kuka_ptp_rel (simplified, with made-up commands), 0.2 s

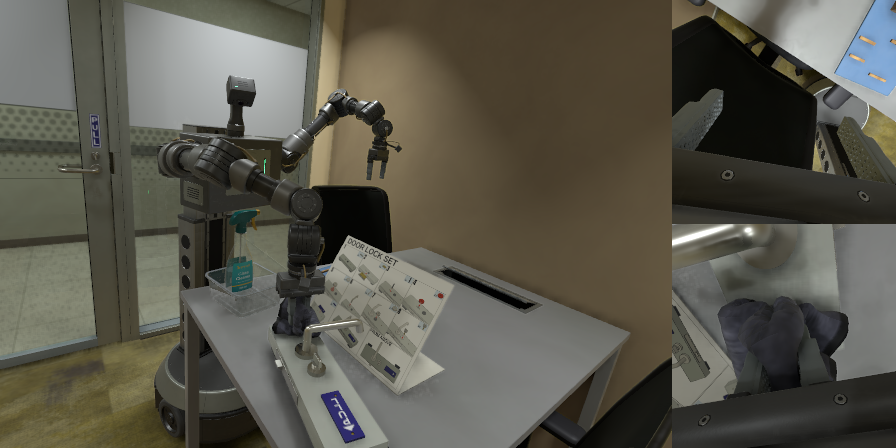R joints 99 19 -127 57 -65 25 -17, 661 -299 850, 1 0 -100, -53 -85 -1, 22. L joints -15 138 18 106 -70 43 129, 425 468 1131, 0 0 -100, 0 -100 0, 110. Torso joints 677. Base. Camera 1144 -911 1313, -53 81 -26, 82 57 10

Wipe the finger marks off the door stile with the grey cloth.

R: PTP_REL {A1 -0.30, A2 -1.49, A3 -0.35, A4 -2.04, A5 -0.16, A6 1.01, A7 -0.31}
R: GRIP(13.4)
L: PTP_REL {A1 -0.05, A2 -0.01, A3 -0.05, A4 -0.08, A5 0.02, A6 0.00, A7 -0.08}
